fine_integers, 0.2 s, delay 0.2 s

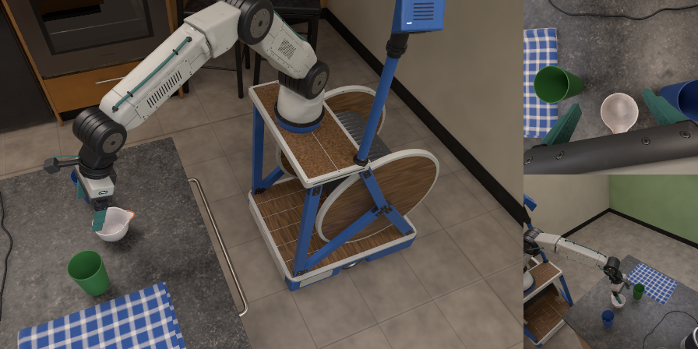R 955 298 136, 36 7 -93, 19 -98 0, 100. Camera 816 959 938, -26 -59 -77, -93 38 3
95465,29801,13606,-30375,-2944,-5819,9975

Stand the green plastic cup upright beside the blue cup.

97128,39410,13763,-29879,-4621,-5876,9975
